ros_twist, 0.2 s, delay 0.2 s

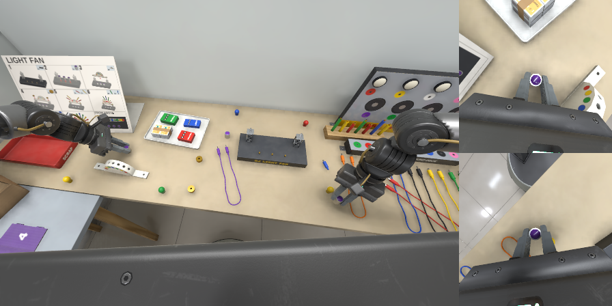R 298 -372 56, -19 17 -97, 64 76 1, 21. L 554 401 24, 18 -47 -86, -94 -35 0, 21. Base. Camera 119 -4 640, 54 -2 -84, -4 -100 0

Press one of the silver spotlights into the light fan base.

right_twist: {linear: {x: 0.160, y: 0.121, z: 0.137}, angular: {x: 0.01, y: 0.02, z: 0.03}}
right_gripper: {position: 0.000}
left_twist: {linear: {x: 0.000, y: 0.000, z: 0.000}, angular: {x: 0.00, y: 0.00, z: 0.00}}
left_gripper: {position: 0.000}
cmd_vel: {linear: {x: 0.000, y: 0.000}, angular: {z: 0.00}}
